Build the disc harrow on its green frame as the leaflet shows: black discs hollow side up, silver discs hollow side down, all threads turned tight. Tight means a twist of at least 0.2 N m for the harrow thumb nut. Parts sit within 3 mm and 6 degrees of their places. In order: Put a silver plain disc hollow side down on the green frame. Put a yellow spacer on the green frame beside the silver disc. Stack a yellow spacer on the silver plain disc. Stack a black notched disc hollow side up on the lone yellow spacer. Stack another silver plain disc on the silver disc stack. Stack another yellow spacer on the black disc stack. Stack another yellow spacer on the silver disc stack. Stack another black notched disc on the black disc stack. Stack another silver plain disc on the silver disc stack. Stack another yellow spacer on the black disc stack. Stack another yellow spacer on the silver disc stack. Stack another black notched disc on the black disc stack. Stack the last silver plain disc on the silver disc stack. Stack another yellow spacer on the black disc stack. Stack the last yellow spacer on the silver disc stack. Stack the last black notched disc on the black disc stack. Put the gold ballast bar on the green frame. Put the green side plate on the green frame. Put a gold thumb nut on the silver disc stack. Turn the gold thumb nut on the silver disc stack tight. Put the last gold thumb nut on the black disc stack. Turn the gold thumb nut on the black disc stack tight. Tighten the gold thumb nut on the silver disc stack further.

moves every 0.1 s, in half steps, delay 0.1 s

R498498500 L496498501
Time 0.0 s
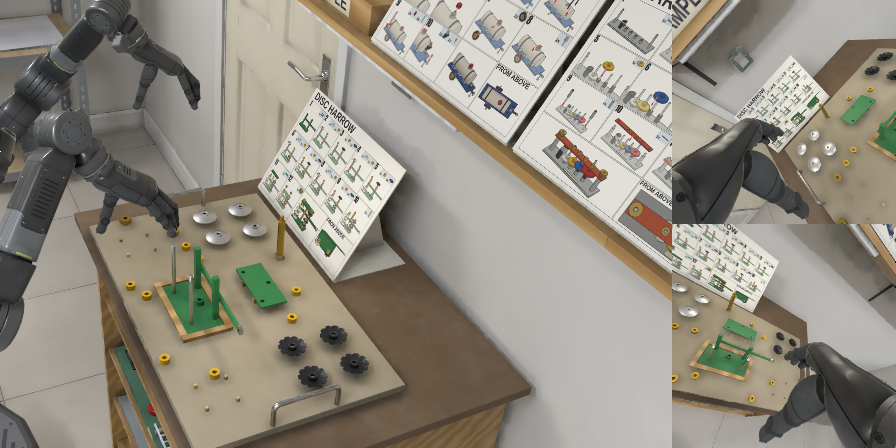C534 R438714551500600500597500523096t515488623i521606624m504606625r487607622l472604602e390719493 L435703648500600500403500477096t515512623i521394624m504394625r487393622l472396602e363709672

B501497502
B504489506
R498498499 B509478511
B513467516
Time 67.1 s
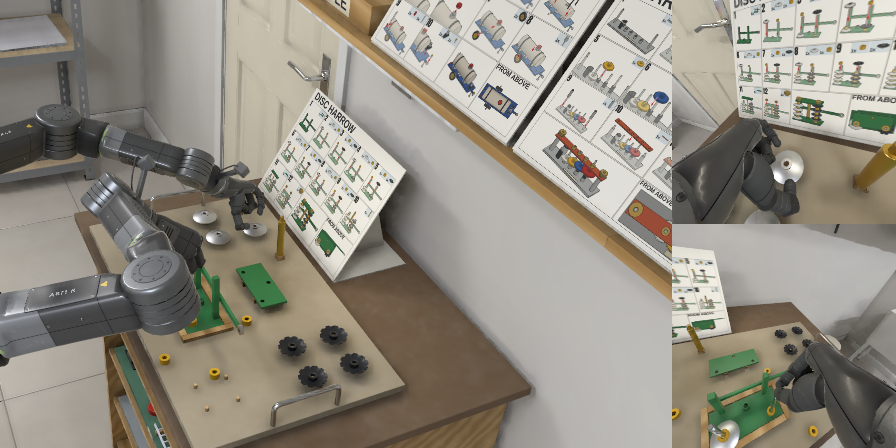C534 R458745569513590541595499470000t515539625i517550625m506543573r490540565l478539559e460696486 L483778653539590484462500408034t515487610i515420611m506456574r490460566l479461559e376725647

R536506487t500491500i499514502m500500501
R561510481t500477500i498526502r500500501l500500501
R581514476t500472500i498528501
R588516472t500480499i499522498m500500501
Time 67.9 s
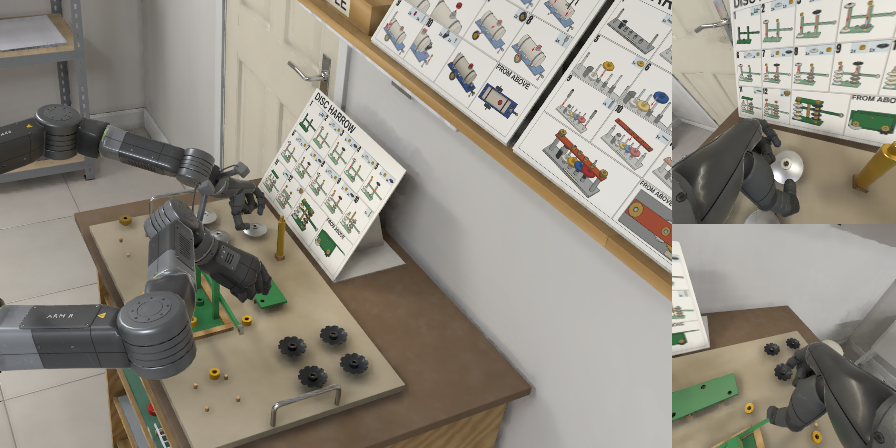C534 R488751560513591540596500470037t514511624i515583626m506543574r490540566l478539560e461702471 L484778653539590484462500408034t515487610i515420611m506456574r490460566l479461559e376725647

R594522473i500499500
R592522473
R592522473
R590522474i500499500
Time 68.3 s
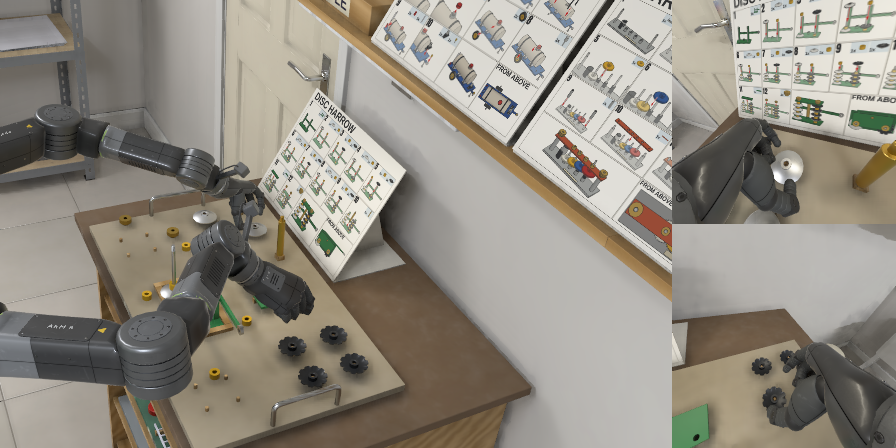C534 R509757554513591540596500470036t514512624i515582626m506543574r490540566l478539560e461707465 L484778653539591484462500408034t515487610i515420611m506456574r490460566l479461559e376725647

R588524474
R583526476
R573526478
R562524483
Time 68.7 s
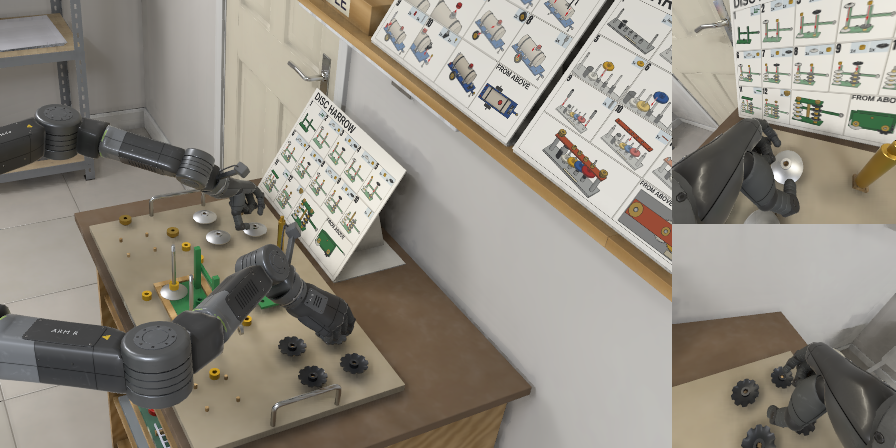C534 R528763549513591540596500470036t514512624i515581626m506543574r490540566l478539560e461711466 L484778653539591484462500408034t515487610i515420611m506456574r490460566l479461559e376725647

R550526488
R533524492
R519524495
R508518498
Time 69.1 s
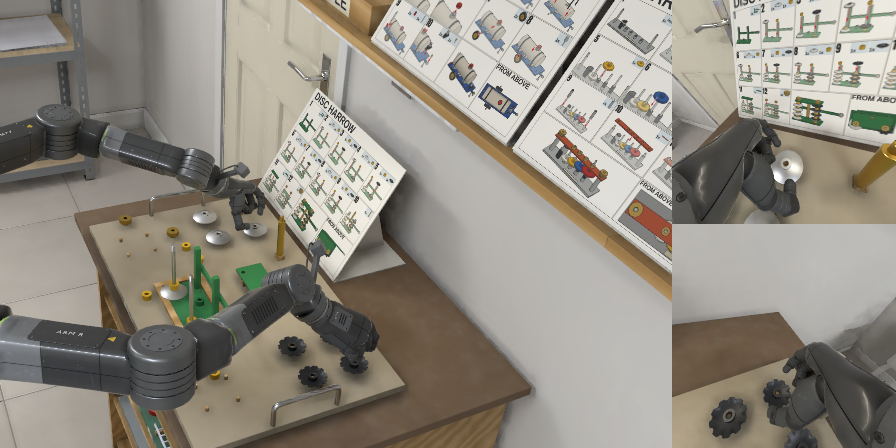C534 R538769546513591540596500470036t514512624i515581626m506543574r490540566l478539560e462715469 L484778653539591484462500408034t515487610i515420611m506456574r490460566l479461559e376725647

R500514500
R498506500
hold
hold
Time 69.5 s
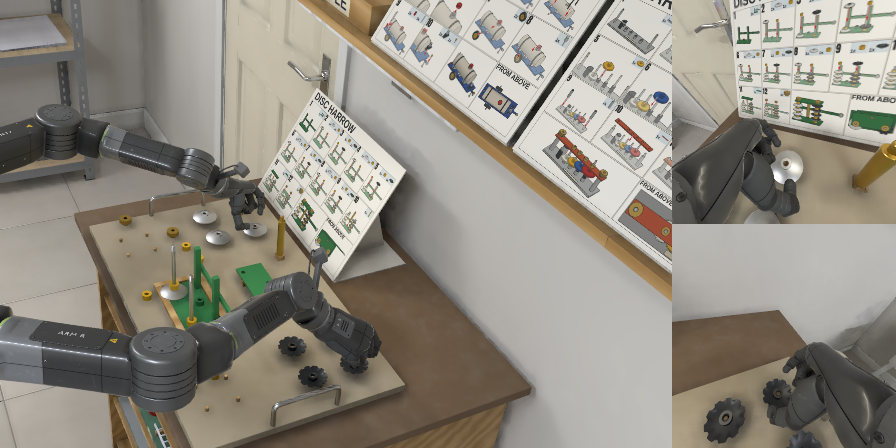C534 R539772546513590540595499470036t514512624i515581626m506543574r490540566l478539560e462717469 L484778653539591484462500408034t515487610i515420611m506456574r490460566l479461559e376725647

hold
hold
hold
hold
hold
hold
R496498501
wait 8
R500504498
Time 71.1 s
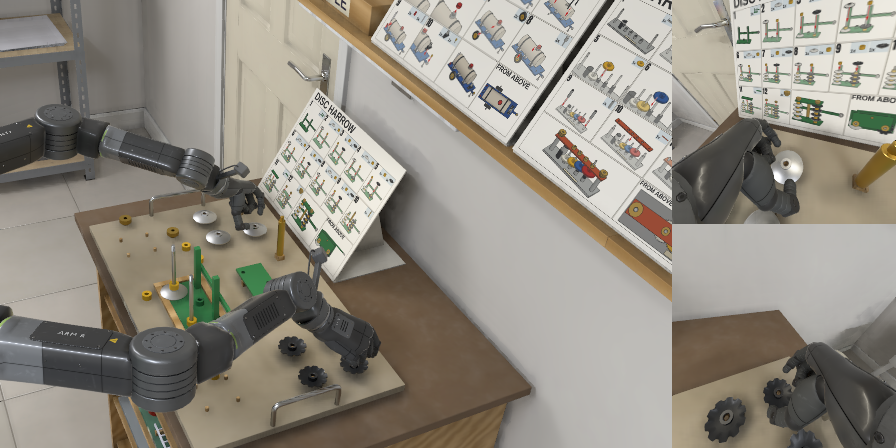C534 R539772546513590540595499470036t514512624i515581626m506543574r490540566l478539560e462717470 L484778653539591484462500408034t515487610i515420611m506456574r490460566l479461559e376725647

R501514498
R501522498
R500526498
R500520498
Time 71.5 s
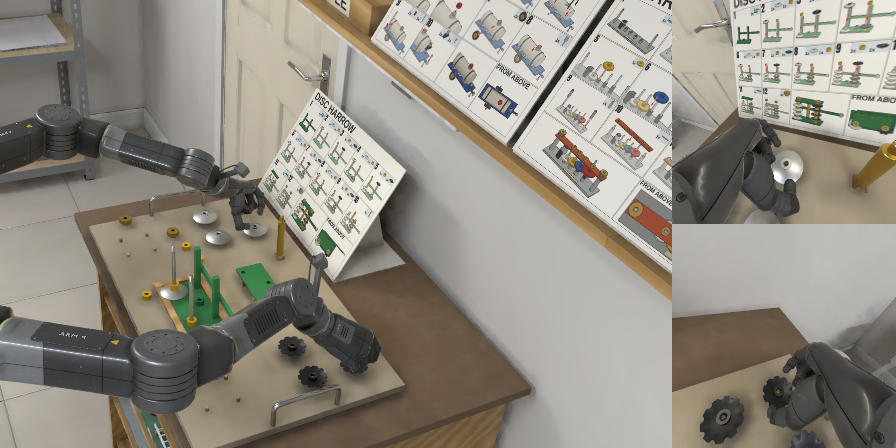C534 R539776546513591540595499470036t514512624i515581626m506543574r490540566l478539560e462719470 L484778653539591484462500408034t515487610i515420611m506456574r490460566l479461559e376725647

R498512499
R498504499
R498500500
hold
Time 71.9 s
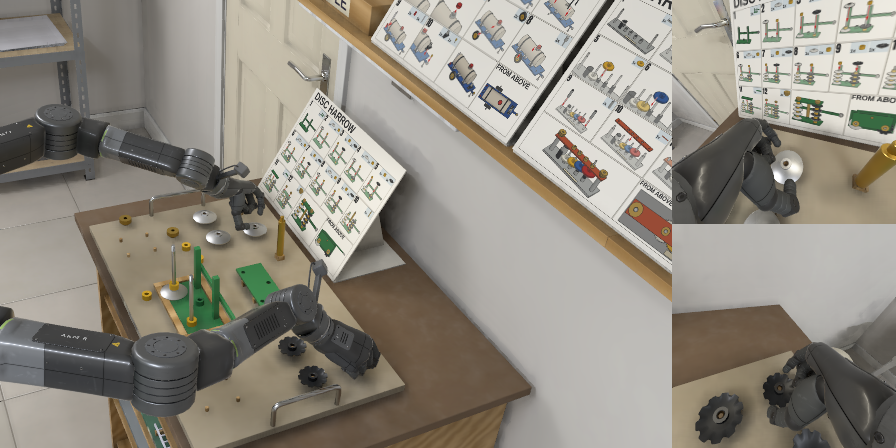C534 R539779545513590540595499470036t514512624i515581626m506543574r490540566l478539560e463720470 L484778653539591484462500408034t515487610i515420611m506456574r490460566l479461559e376725647

Rt500503501i500497500
Rt500505501i500495500
Ri500495500
Rt500504500i500494500
Rt500504500i500494500
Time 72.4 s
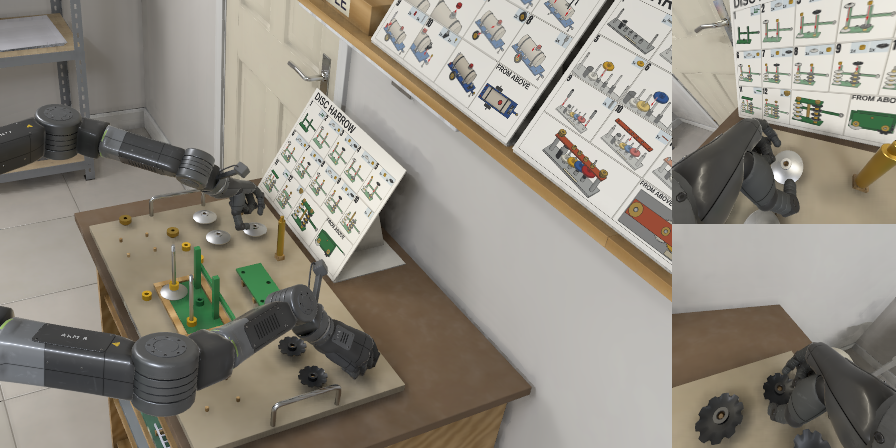C534 R540779546513590540595499470031t514515625i515578626m506543574r490540566l478539560e463720471 L484778653539591484462500408034t515487610i515420611m506456574r490460566l479461559e376725647

Rt500504500i500494500
Rt500505500i500494500
Rt500506500i500499500
Rt500506499
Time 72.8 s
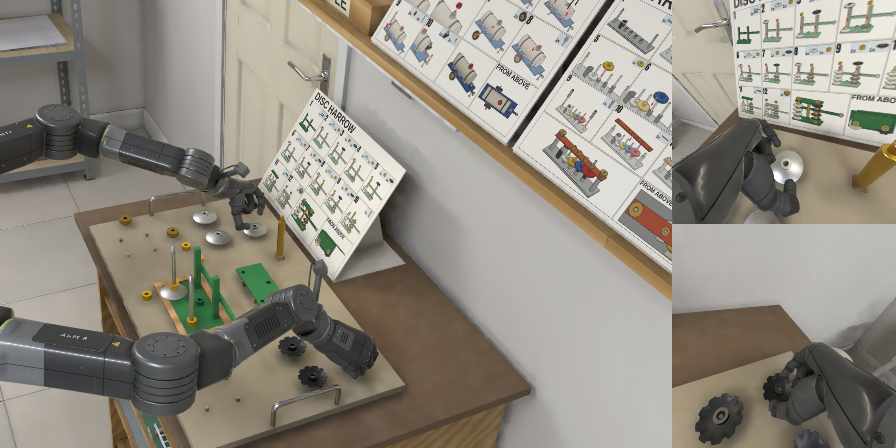C534 R540779546513590540595499470023t515520625i515573626m506543574r490540566l478539560e463720470 L484778653539591484462500408034t515487610i515420611m506456574r490460566l479461559e376725647

Rt500506499
R498498499t501504499i501492499
Rt500508498i501487497m500500497r500500498l501500498
Rt501512497i502483496r500500497
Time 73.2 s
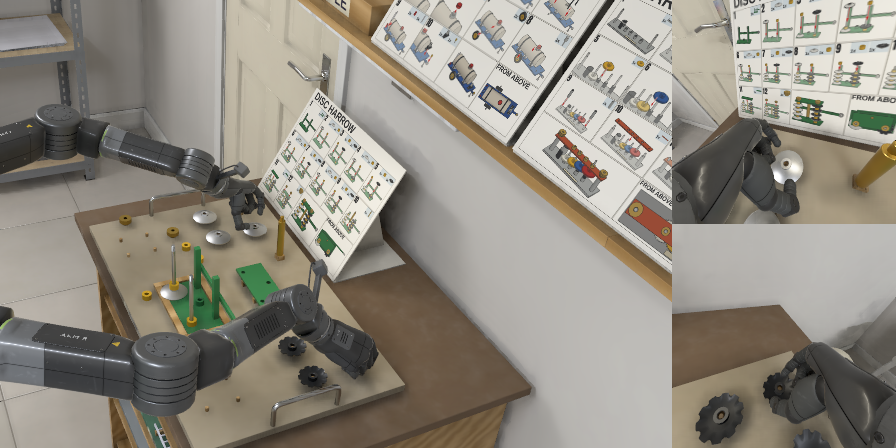C534 R540779546513590540595499470020t515523625i515573626m506543574r490540566l478539560e463720470 L484778653539591484462500408034t515487610i515420611m506456574r490460566l479461559e376725647

Rm500500497l501501497
Rm500500497r500500497
Rm500500497r500500497l501500498
Rm500500497r500500497l500500498
Ri501485497m500500498
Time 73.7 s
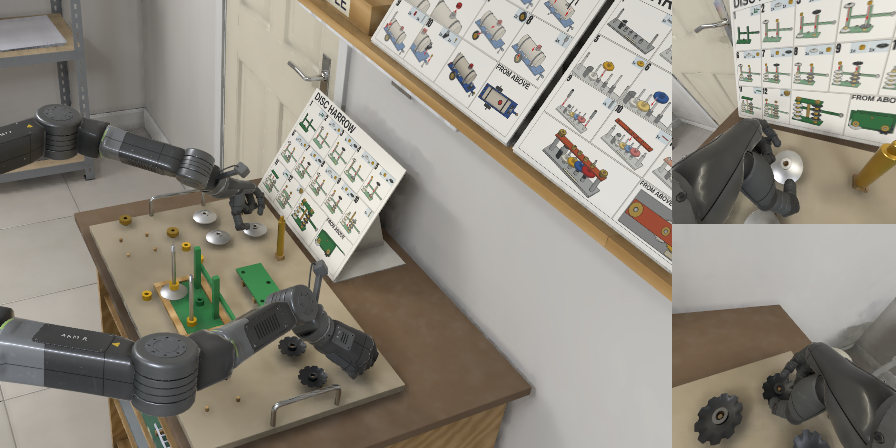C534 R540779545513590540595499470020t515522625i515572626m506543569r490540562l479540556e463720470 L484778653539591484462500408034t515487610i515420611m506456574r490460566l479461559e376725647

Rt500507498i501491498m501500500r500501500
Rt500497500i500501500m500500504r500500503l500500502
Rt499491500i500508500m500500506r500500504l500500503
Rt500489500i500509500m499500505r500500504l500500503
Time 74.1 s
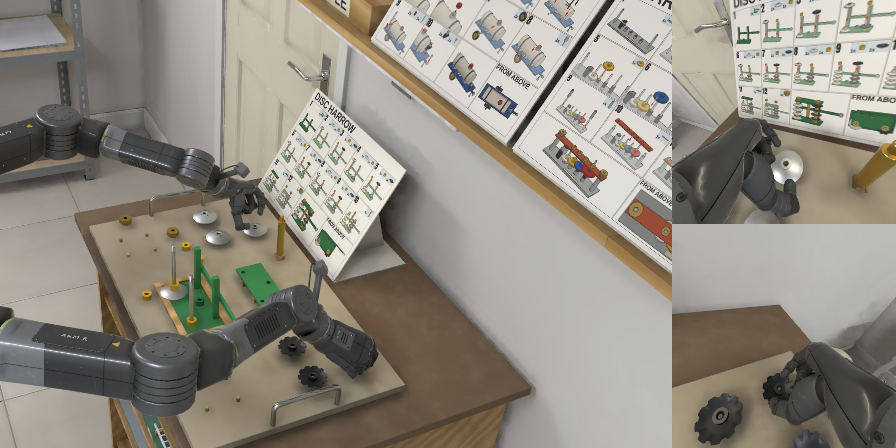C534 R540779545513590540595499470020t515522624i515572626m507543568r490541561l479540555e463720470 L484778653539591484462500408034t515487610i515420611m506456574r490460566l479461559e376725647

Ri500509500
Rt500496500i500503500r500500502l500500502
Rt500499500
R498496500
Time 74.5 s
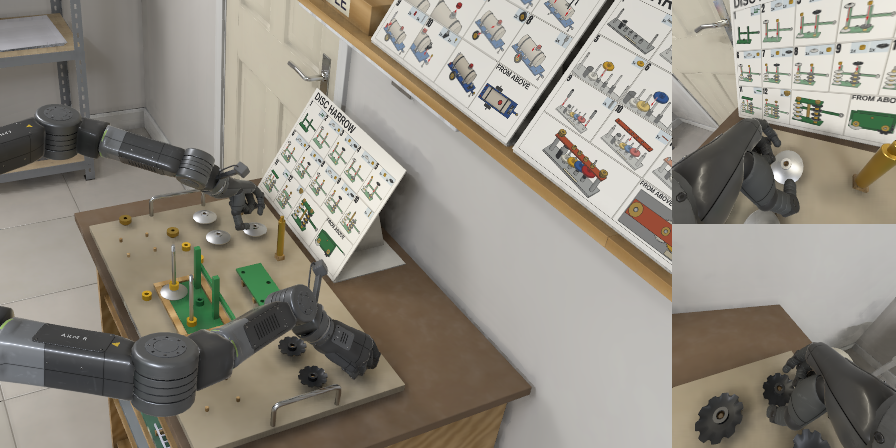C534 R539779546513590540595499470036t515512624i515582626m506543574r490540566l478540559e463720470 L484778653539591484462500408034t515487610i515420611m506456574r490460566l479461559e376725647

R498486500t500501500l500499501
R498476499
R498472499
R498472499
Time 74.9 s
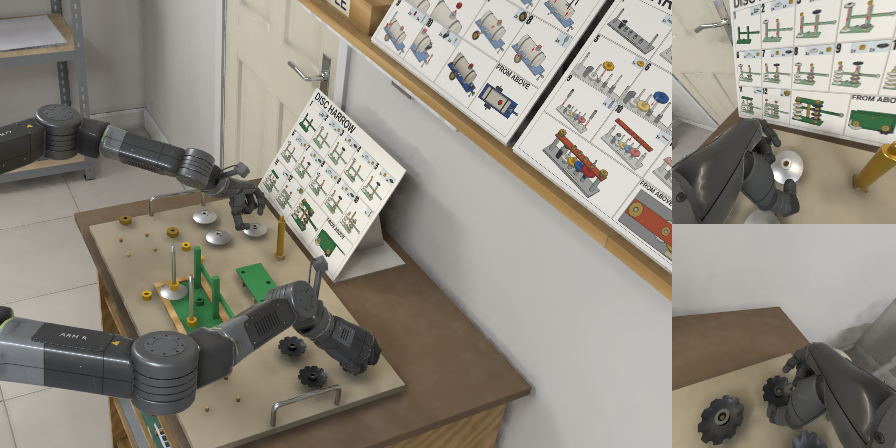C534 R539776545513590540595499470035t515512624i515582626m506543574r490540566l478539560e462719470 L484778653539591484462500408034t515487610i515420611m506456574r490460566l479461559e376725647

R498478500
R498486500
R498492499
R498494499
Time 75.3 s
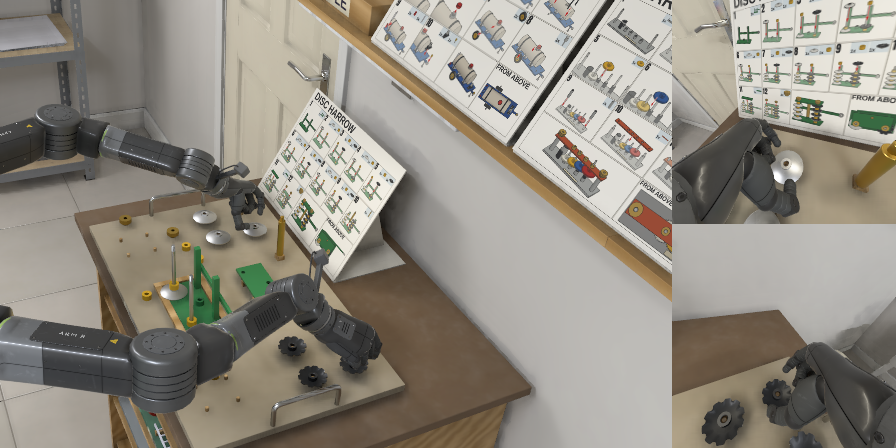C534 R539772546513590540595499470035t515512624i515582626m506543574r490540566l478539560e462718470 L484778653539591484462500408034t515487610i515420611m506456574r490460566l479461559e376725647

hold
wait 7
R496504501
R496514501
R498522500
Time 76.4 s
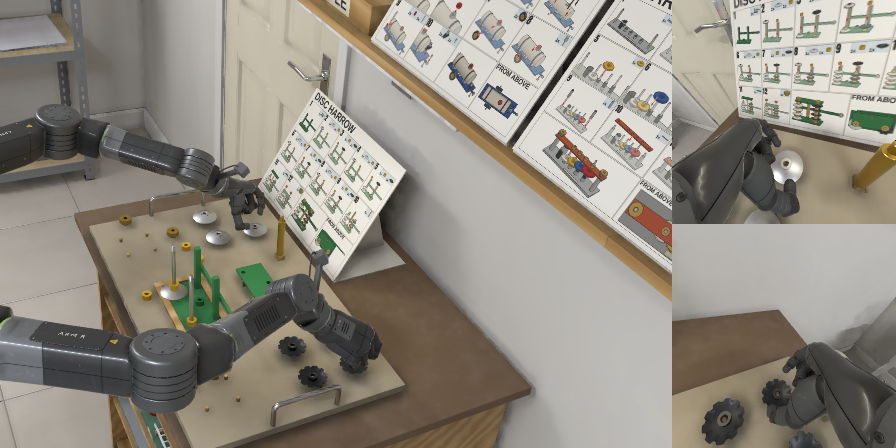C534 R539773546513590540595499470035t515512624i515582626m506543574r490540566l478539560e462718470 L484778653539591484462500408034t515487610i515420611m506456574r490460566l479461559e376725647

R498524499
R498518499e502504508
R498512499
R498504500
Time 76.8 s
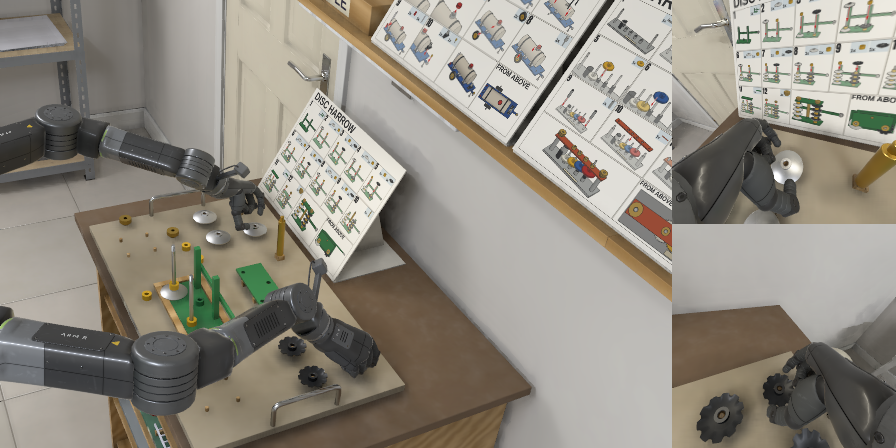C534 R539778546513591540595499470035t515512624i515582626m506543574r490540566l478539560e463720470 L484778653539591484462500408034t515487610i515420611m506456574r490460566l479461559e376725647

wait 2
Rt500503500i500497500
Rt500505500i500495500
hold
Rt500504500i500495500
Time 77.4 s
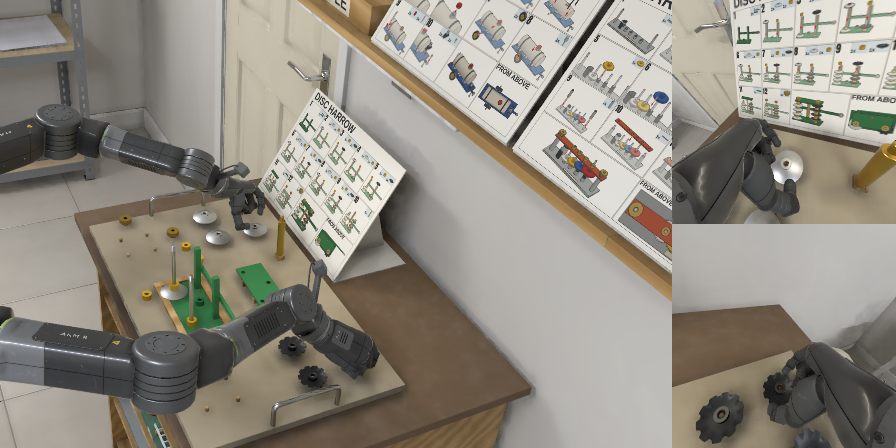C534 R539779546513590540595499470031t515515624i515579626m506543574r490540566l478539560e463720471 L484778653539591484462500408034t515487610i515420611m506456574r490460566l479461559e376725647

Rt500504500i500494500
Ri500494500
Rt500504500i500493500
Rt500504500i500498499
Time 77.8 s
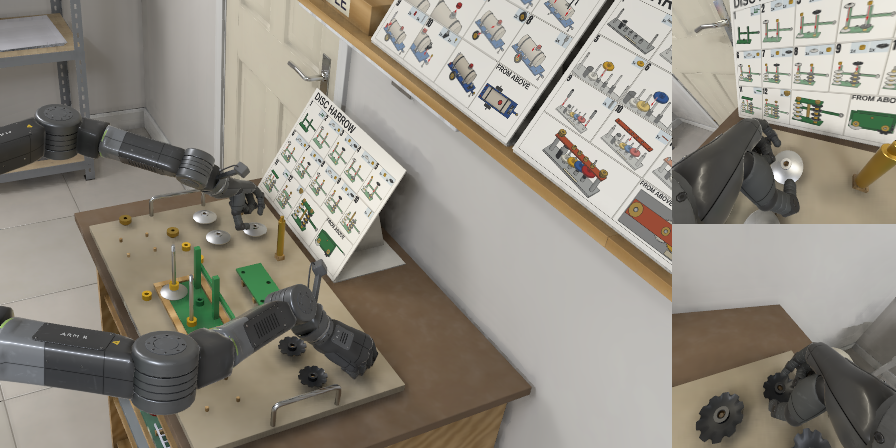C534 R539779546513590540595499470024t515520624i515574626m506543574r490540566l478539560e463720471 L484778653539591484462500408034t515487610i515420611m506456574r490460566l479461559e376725647

Rt500504500
Rt500504500
Rt500504500i500499500
Rt500501500i500498500
Rt500505499i501493499m500500499r500500499l501500498
Rt500509498i501489498m500500497r500500497
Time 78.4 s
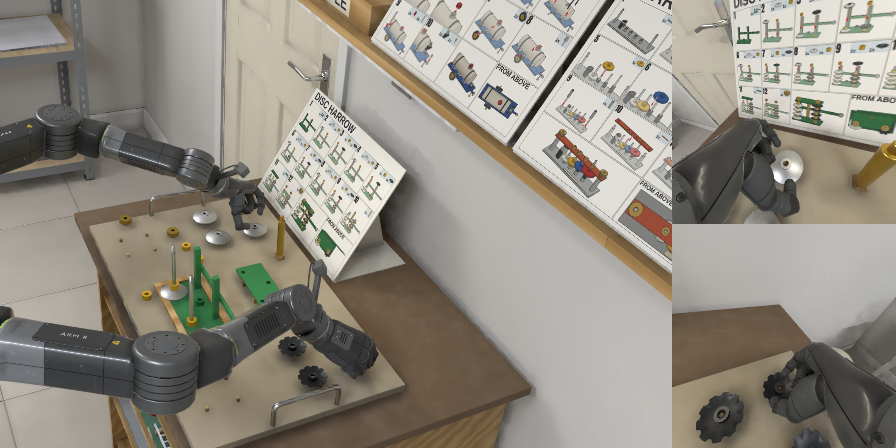C534 R539779546513590540595499470020t515524625i515574626m506543574r490540566l478539560e463720471 L484778653539591484462500408034t515487610i515420611m506456574r490460566l479461559e376725647

Rt500511497i501488497l501501497
Rm500500497r500500497
Rt500507498i501491498m500500497r500500497l501500497
Rt500504499i500494499m500500497l500500498
Rm501500497r500500497l500500498
R498496499r499501498
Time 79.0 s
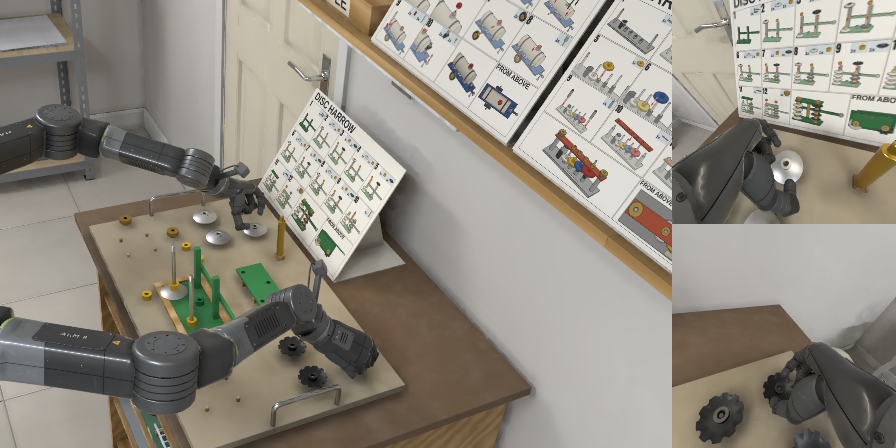C534 R539779546513590540595499470020t515524624i515574625m506543569r491540561l479539555e463720471 L484778653539591484462500408034t515487610i515420611m506456574r490460566l479461559e376725647

R498490499m500501499l500501499
R498480499
R496472501
R492466502
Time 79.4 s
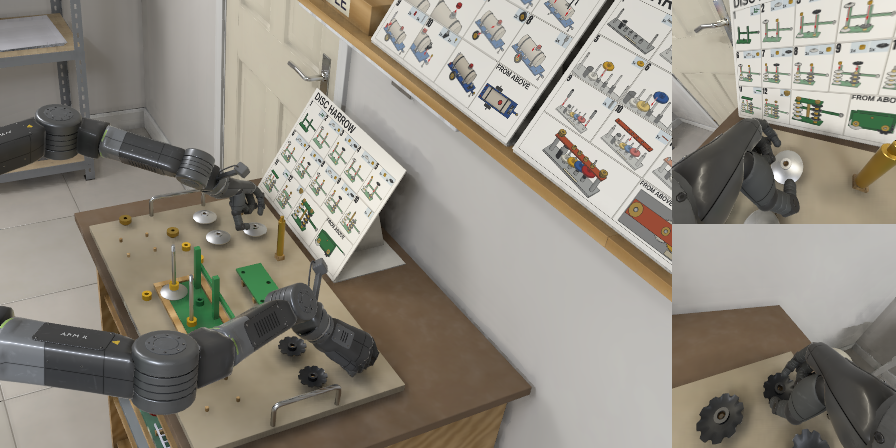C534 R539777546513590540595499470020t515523624i515574625m506544567r490541559l479540554e463719470 L484778653539591484462500408034t515487610i515420611m506456574r490460566l479461559e376725647

R476460504
R455456511
R434450518
R419452522t500506499r500501500
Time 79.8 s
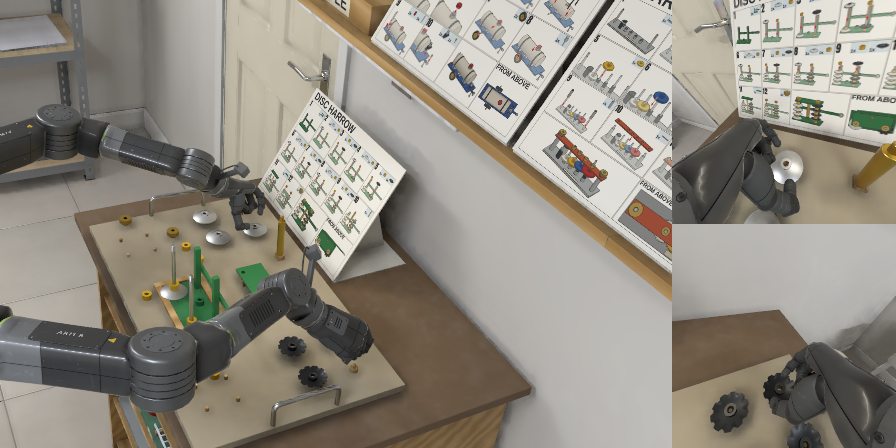C534 R535769547514590541595499470021t515523624i514573625m506544567r490541559l479541554e462715468 L484778653539591484462500408034t515487610i515420611m506456574r490460566l479461559e376725647

R413452523t500507499i501493499m500500499
R411456524t500508499i501492499r500501499l500500499
R409458524t501509498i502490499m500500498r500501498l500501498
R410460526t501511498m500501497
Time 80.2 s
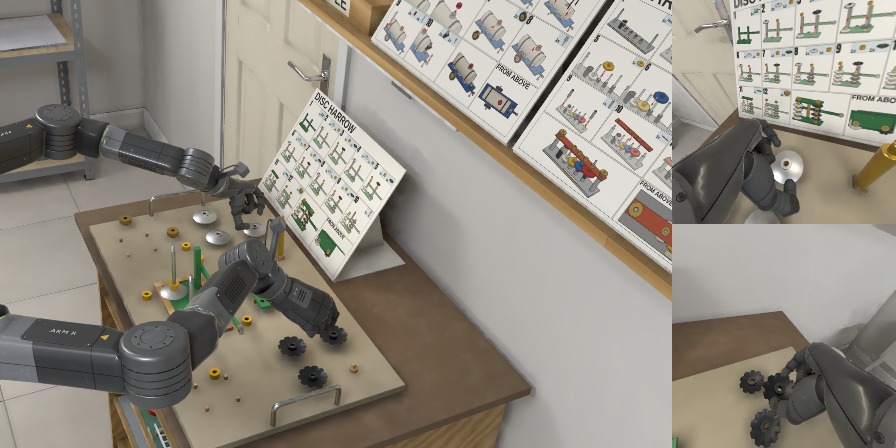C534 R517759552514590541595499470021t515523624i515573625m506544566r490542559l478541554e461710465 L484778653539590484462500408034t515487610i515420611m506456574r490460566l479461559e376725647

R408460527i502488498r500501498l500501498
R405462525t501512497r500501498e498470517
R408464527e498466525
R408466527e499474531
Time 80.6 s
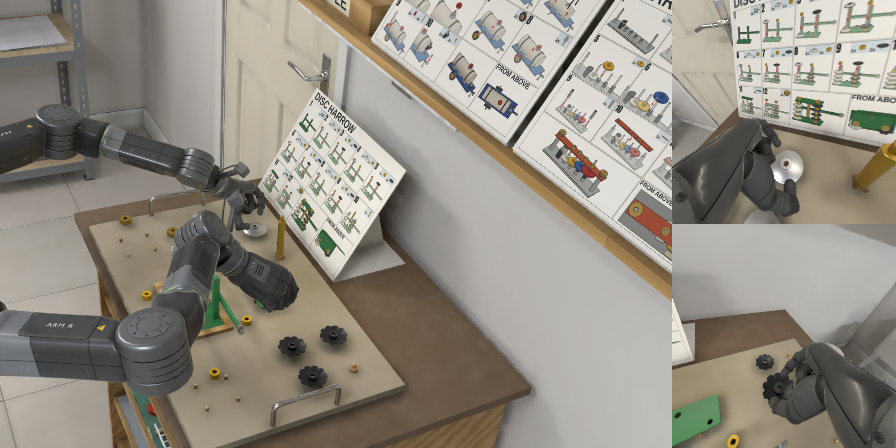C534 R497751557514590541595499470021t515523624i516573626m506545563r490543557l478542551e460704466 L484778653539591484462500408034t515487610i515420611m506456574r490460566l479461559e376725647

R406470527e499476539
R405468525
R411474524
R419478522
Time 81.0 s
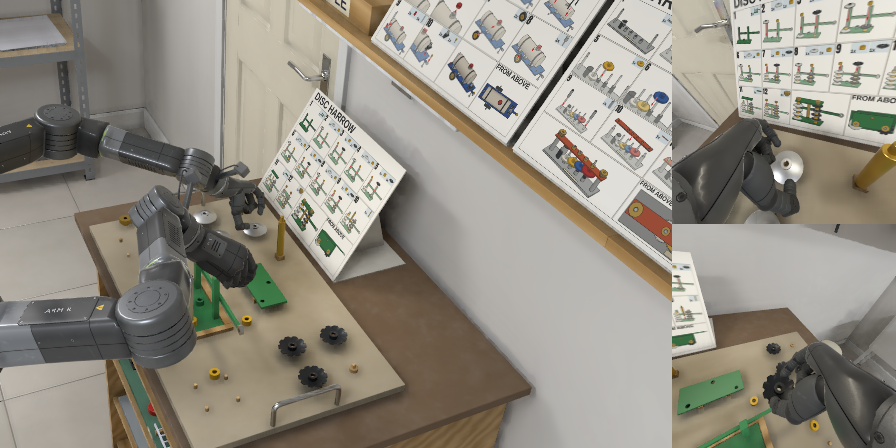C534 R480745563514590541595499470021t515524624i516573626m506545563r490543556l478542551e460698474 L484778653539590484462500408034t515487610i515420611m506456574r490460566l479461559e376725647

R431486519
R440492517t500510498i500490498
R453502511t500508498i500491498
R467508508t500505499i500495499r500500501
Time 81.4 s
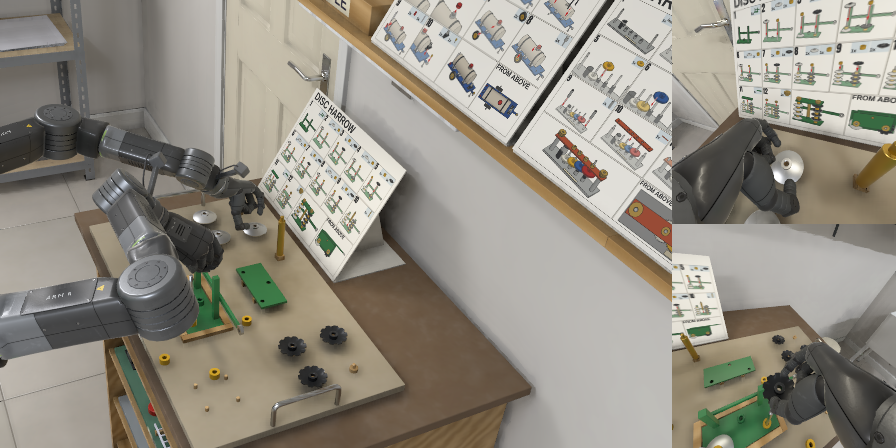C534 R462742568514590541595499470021t515524624i516573626m506545563r490543556l478542551e459694483 L483778653539590484462500408034t515487610i515420611m506456574r490460566l479461559e376725647

R483512504m500499502r500499502l501499501
R494510499l501499502
R499506496m500499503r500499502
R499502496
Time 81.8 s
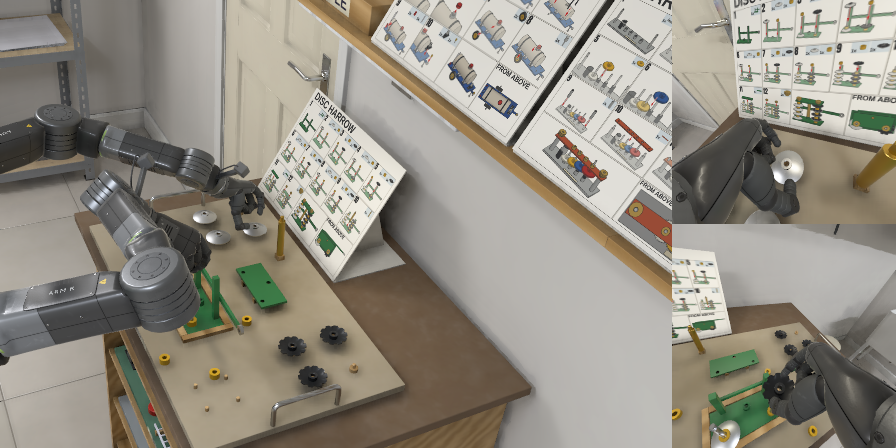C534 R458744569513590541595499470021t515523624i515573625m506544565r490542558l478541552e459695487 L483778653539590484462500408034t515487610i515420611m506456574r490460566l479461559e376725647

R500500498
hold
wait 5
R499500496
hold
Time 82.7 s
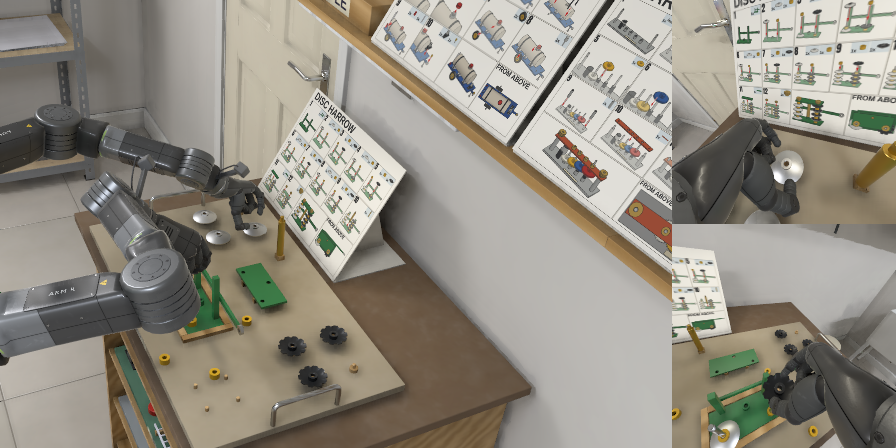C534 R458745569513590541595499470020t515523624i515573625m506544566r490542559l479541553e460695486 L483778653539590484462500408034t515487610i515420611m506456574r490460566l479461559e376725647

hold
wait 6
R498502500 L502504500
R498508500 L506512499
R498510500 L506520499
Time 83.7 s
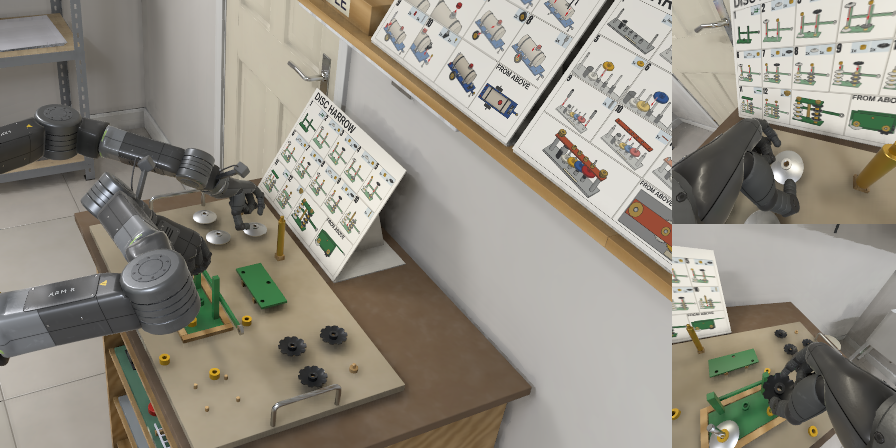C534 R458745569513590541595499470020t515523624i515573625m506544566r490542559l479541553e460696486 L484778653539590484462500407034t515487610i515420611m506456574r490460566l479461559e377725647

R498510499 L502522500
R498510499 L500518498
R498510499 L500510498t501497497i501502497
R500516498 L498504499t501495497i501504497
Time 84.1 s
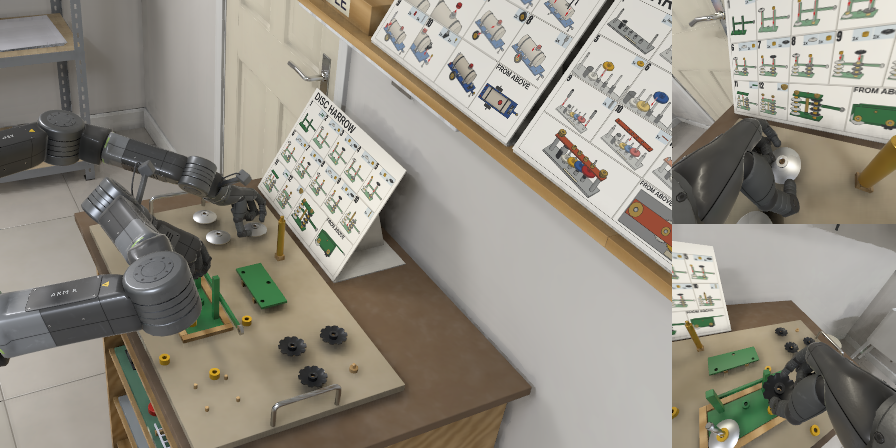C534 R458748569513590541595499470020t515523624i515573625m506544566r490542559l479541553e460697487 L485783653539590484462500408034t515487610i515420611m506456574r490460566l479461559e378728646

R500524498 L498500499t501496497i501504497
R500534498 Lt501496499i501504499
R500542498 Lt500499500i500501500
R500548498 Lt500497500i500503499m500500498r500500498l500500499
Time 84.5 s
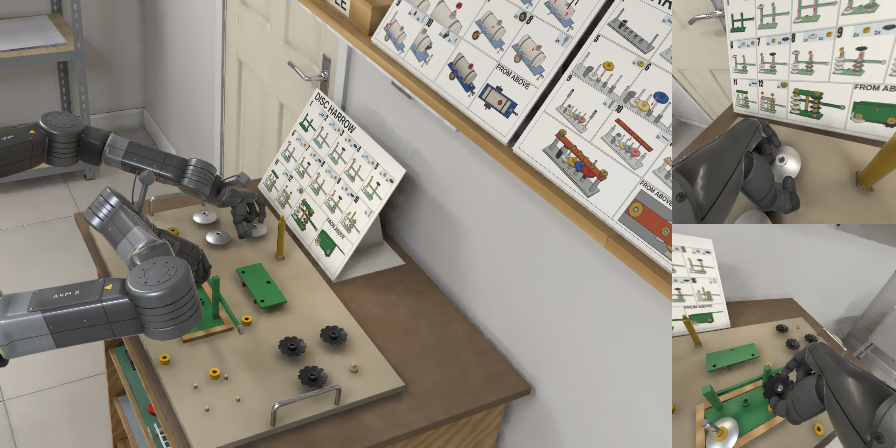C534 R458753569513590541595499470020t515523624i515573625m506544566r490542559l479541553e461700488 L485784653539590484462500408029t516484607i516422608m506456574r490460566l479461559e378728646

R500554498 Lt500494499i501506498m500500497r500500497l500500497
R498556499 Lm500500497l501500497
R498554499 Lt500493498i501507498m500500497r500500497
R500548498 Lt500492498i500508498m500500497r500500497l501499498
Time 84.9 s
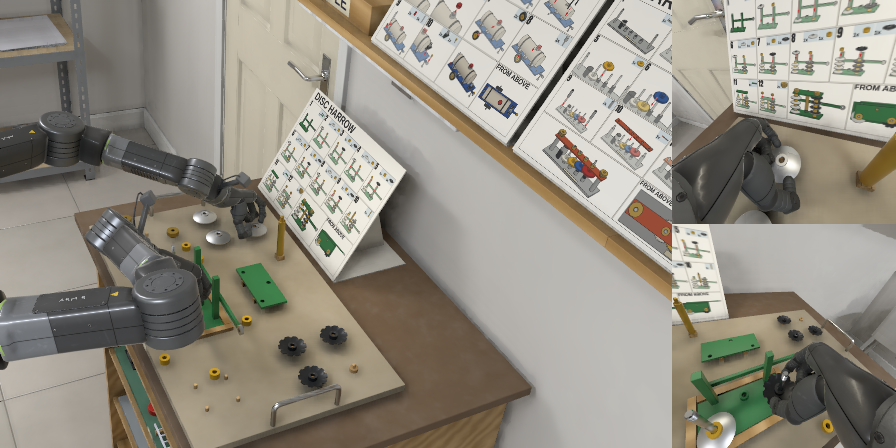C534 R458765569513590541595499470020t515523624i515573625m506544566r490542559l479541553e462707489 L485784653539590484462500408029t516484607i516422608m506456571r490460563l479461557e378728646

R500540498 Li501508498m500500497l500500498
R500528498 Lm500500497r500500497l500500498
R500516498t500505499r500500501l500500501e499504506 Lm500500497l500500498
R500506498t500501500i500498500m500500502r500500502
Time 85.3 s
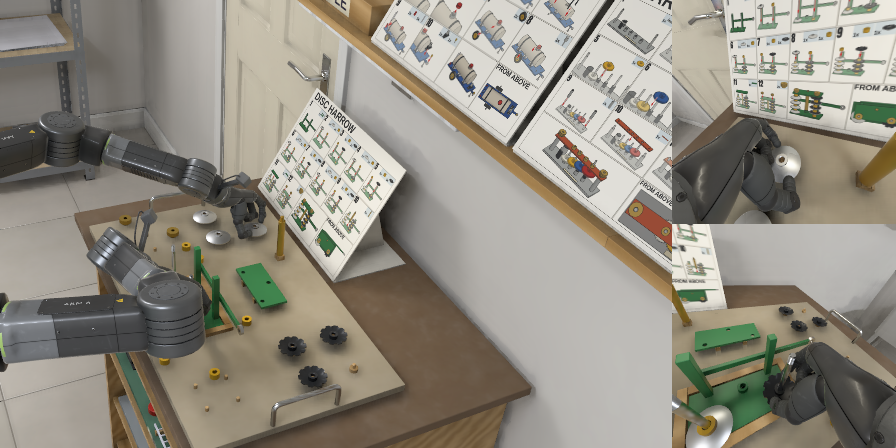C534 R458774569513590541595499470020t515523624i515573625m506544566r490542559l479541553e462712491 L485784653539590484462500408029t516483607i516422608m506456567r490460560l479461555e378728646

Rt500495500i500503500m500500505l501498503 Lm500500497r500499498l500499498
Rt500491500i500507500m500500507r500500502l500499503
Rt500491500r500500502
Rm500500503r500500502l500500502 Lm500499499r499499498l500499499
